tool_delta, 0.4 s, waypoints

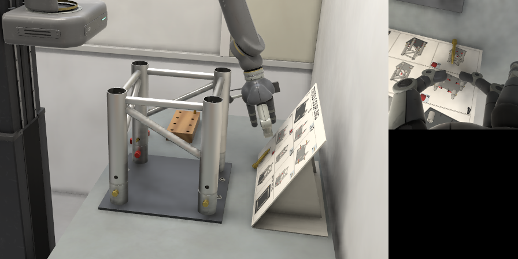R 251 663 1473, 28 94 -19, 5 18 98, 24, tips 0 -25 158, 30 124 157, 0 22 160, -30 122 159. Base. Camera 775, 2 41 91, 100 -4 0

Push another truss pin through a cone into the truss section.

R509497526500500500499t500500500i500500500m500500500r500503497 B500500500
